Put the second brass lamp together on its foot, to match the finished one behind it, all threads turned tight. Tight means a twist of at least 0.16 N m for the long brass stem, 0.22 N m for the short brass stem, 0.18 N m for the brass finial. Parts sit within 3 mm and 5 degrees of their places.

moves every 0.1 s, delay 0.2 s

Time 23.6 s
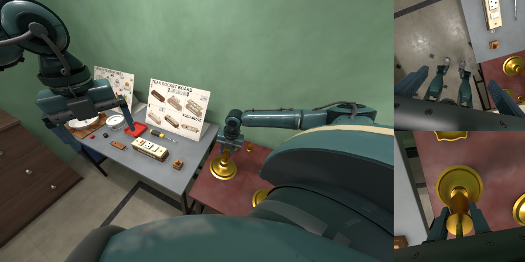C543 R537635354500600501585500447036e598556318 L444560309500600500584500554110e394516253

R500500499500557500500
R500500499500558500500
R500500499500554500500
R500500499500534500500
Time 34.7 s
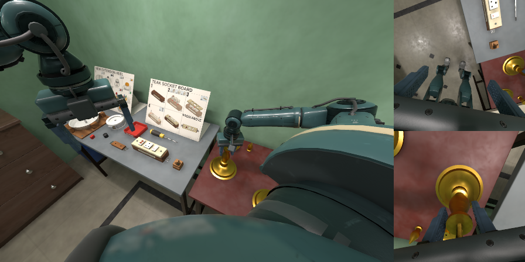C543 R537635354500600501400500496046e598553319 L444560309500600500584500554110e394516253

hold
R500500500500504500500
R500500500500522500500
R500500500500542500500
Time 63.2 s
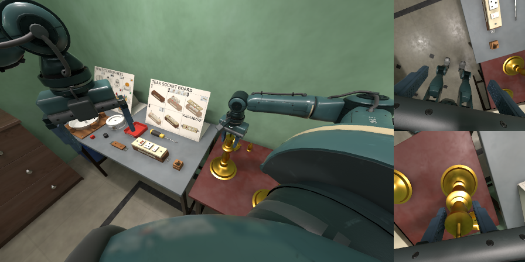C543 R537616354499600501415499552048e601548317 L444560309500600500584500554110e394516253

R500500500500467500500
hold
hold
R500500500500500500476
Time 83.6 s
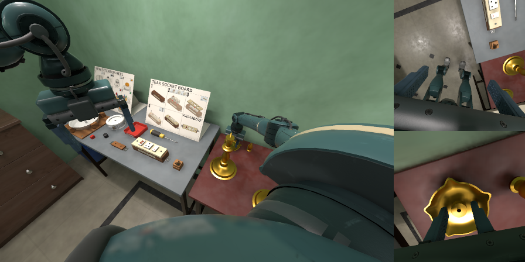C543 R557666395500600500587500450042e567576328 L444560309500600500584500554110e394516253

hold
hold
R501500500500500500472
hold
R500500500
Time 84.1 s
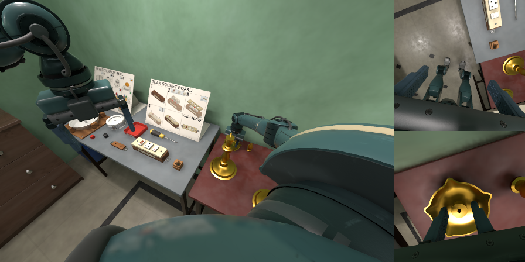C543 R557666395500600501587500450042e567576328 L444560309500600500584500554110e394516253

hold
hold
hold
R500491500500498499500
R500474500500494499500
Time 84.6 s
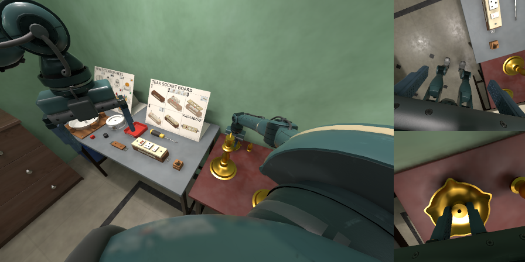C543 R558666395500600501587500450028e567576328 L444560309500600500584500554110e394516253

R501457501500490500500
R500447500500489501500
R499444500500488501500e527472500
R499443501500488500500e522471499
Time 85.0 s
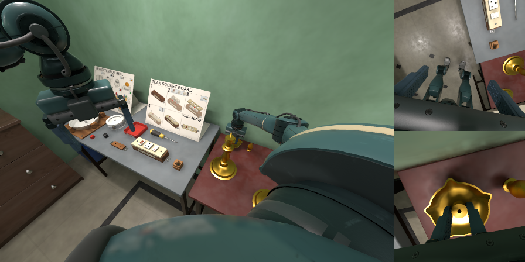C543 R558656395501600501590500457028e575572328 L444560309500600500584500554110e394516253

R500444500500487500500e518474499
R499444498500487500500
R497445494500487500500
R494447489500487500500
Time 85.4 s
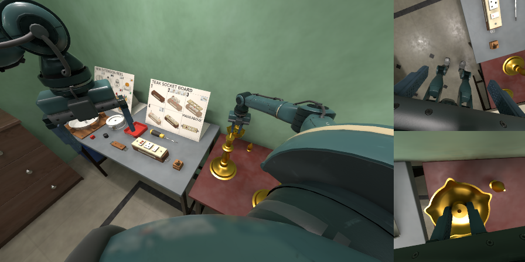C543 R557633395500600501597500474028e585560327 L444560309500600500584500554110e394516253

R490450482499486500500
R487454475499486500500
R484459468500486500500
R481464463500487501500
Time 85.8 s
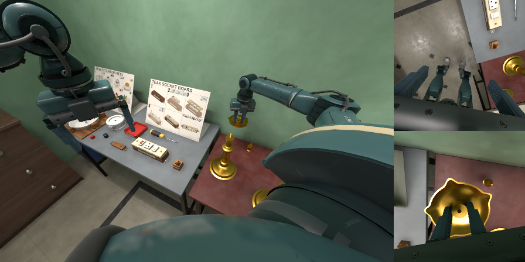C543 R555612390500600501600500493028e592552325 L444560309500600500584500554110e394516253

R479469459499487501500
R478473457499487500500
R478477455500487500500
R477481454500486501500
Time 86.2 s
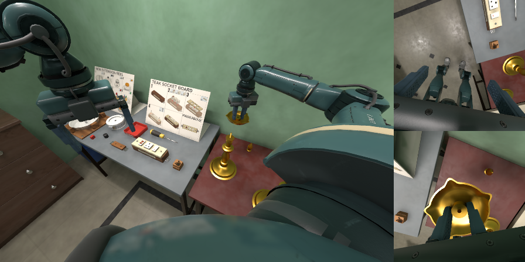C543 R547596376500600501599500513028e598547320 L444560309500600500584500554110e394517253

R480493460499487501500
R486509473499490500500
R492515486499494500500
R496510495
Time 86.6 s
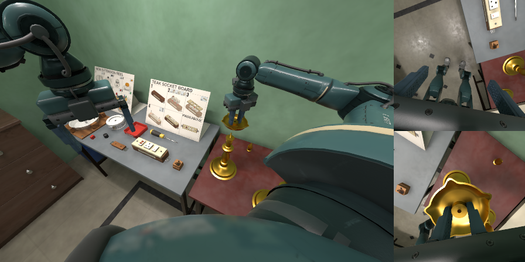C543 R539589358500600501595500532028e602543317 L444560309500600500584500554110e394516253

R499502498
hold
hold
R500500501
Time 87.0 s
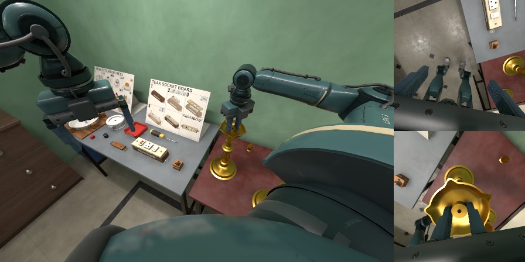C543 R537594354500600501593500537028e602544316 L444560309500600500584500554110e394516253

R500502501
R499504500
R499504500
R500504499
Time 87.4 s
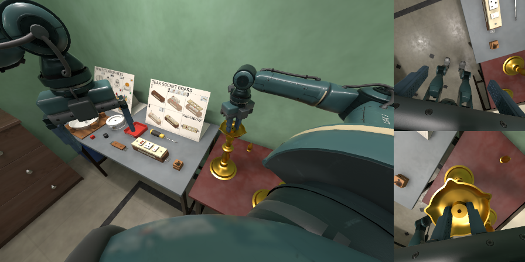C543 R537595354500600501593500537028e602544316 L444560309500600500584500554110e394516253

R500504499
R500504500
R500504500
R500504500
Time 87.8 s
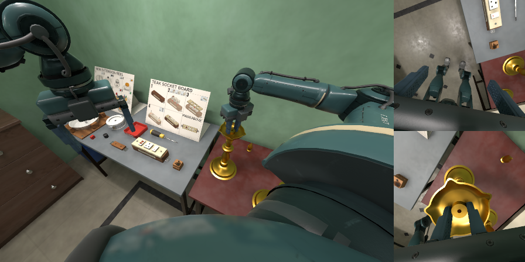C543 R537597354500600501593500537028e602544316 L444560309500600500584500554110e394516253

R500504500
R500504500
R500505499
R500505499
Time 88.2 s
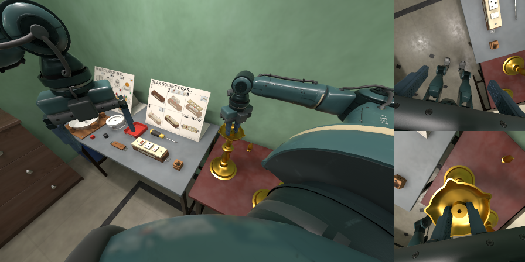C543 R537599354500600501593500537028e602545316 L444560309500600500584500554110e394516253

R500504500
R500504500
R500504500
R500504500
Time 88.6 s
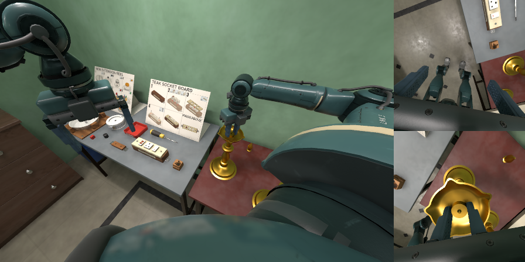C543 R537602354500600501593500537028e602545316 L444560309500600500584500554110e394516253

R500504500
R500503500
hold
hold
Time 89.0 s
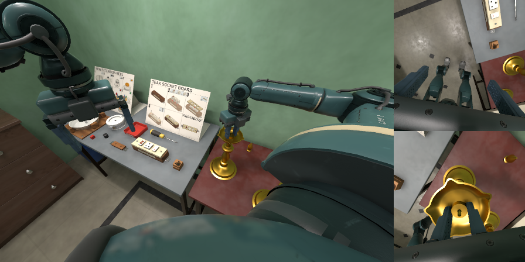C543 R537604354500600501593500537028e602545316 L444560309500600500584500554110e394516253

R500501500500500500516
hold
hold
hold
R500498499500499500500
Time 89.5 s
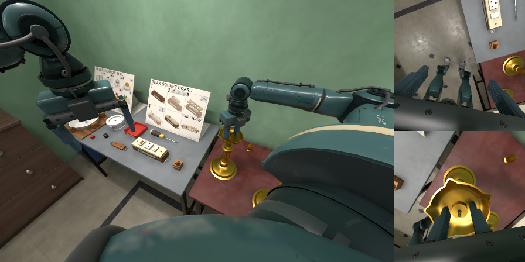C543 R537604354500600501593500537040e602546316 L444560309500600500584500554110e394517253

R500485500500496500500
R501469501500492500500
R503459502500487500500
R506459504500484500500
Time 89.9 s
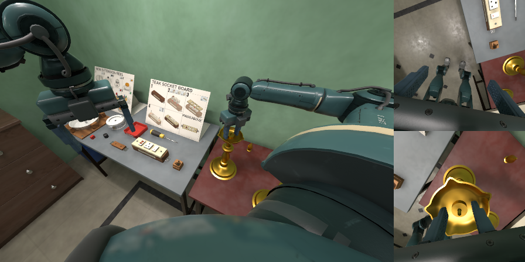C543 R537600354500600501591500541044e602545316 L444560309500600500584500554110e394517253

R512470508500483500500
R517485512500482500500
R524503517500482500500
R528518520500483500500
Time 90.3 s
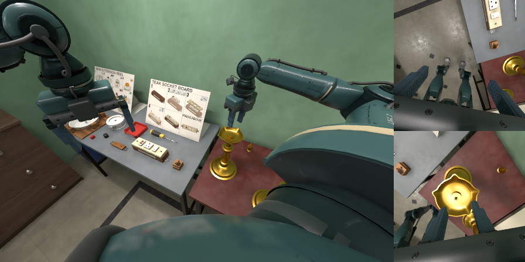C543 R539586356499600501582500558044e602543316 L444560309500600500584500554110e394516253

R531530522500484499500
R531536522500485499500
R531538521500485500500
R530537521501486500500
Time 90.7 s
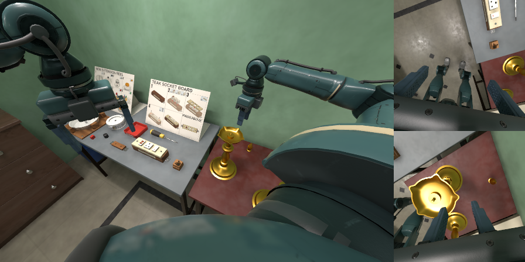C543 R550592364499600501565500576044e605541312 L444560309500600500584500554110e394517253

R531537521501486500500
R530537521500486500500
R530538521500486500500
R529539521501486500500
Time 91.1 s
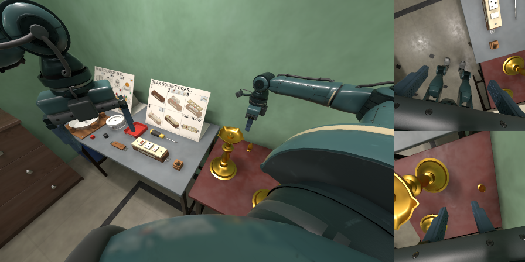C543 R564608373500600501548500588044e606541312 L444560309500600500584500554110e394516253

R527540519501486499500
R524542517500486499500e488516511
R520545514500487500500
R515546512501488500500
